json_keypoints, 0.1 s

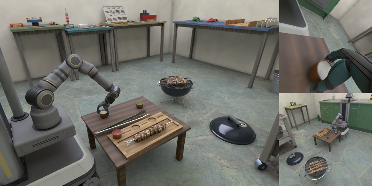R 419 73 331, 0 0 -100, -50 87 0, 68, tips 13 -1 104, 18 79 105, 3 80 106. Base. Camera 11 -939 1019, 53 73 -44, 81 -59 -1
{"arm": {"points": [419.2, 73.3, 450.6, 440.8, 35.0, 330.6, 397.3, 111.3, 330.6], "thumb": [12.7, -1.1, 104.4], "index": [18.0, 79.2, 105.4], "middle": [3.3, 79.5, 105.7]}, "base": [0.0, 0.0, 0.000]}

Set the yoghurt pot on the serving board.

{"arm": {"points": [419.3, 73.7, 450.1, 441.0, 35.1, 330.2, 397.4, 111.6, 330.1], "thumb": [12.8, -1.6, 104.4], "index": [18.0, 79.4, 105.4], "middle": [3.3, 79.8, 105.8]}}
